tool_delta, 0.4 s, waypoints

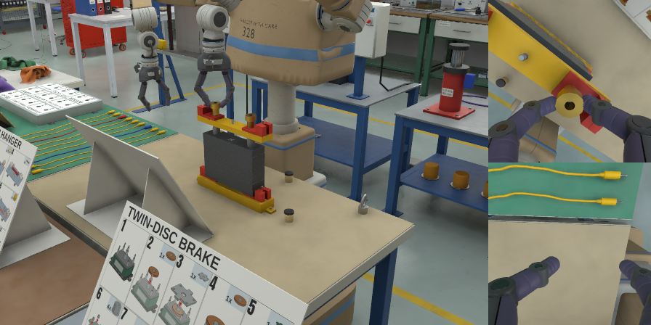R -330 565 1789, 0 100 0, 71 0 70, 64, tips 0 -19 146, 0 62 147. L -85 441 1419, 0 100 0, -100 0 7, 21, tips 0 19 145, 0 -18 145. Base. Camera 1510, 0 40 91, 100 1 0

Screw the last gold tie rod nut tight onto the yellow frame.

R500500500500500500500t500500499i500500500 L500500499500500606485t500473486i500540477 B500500500
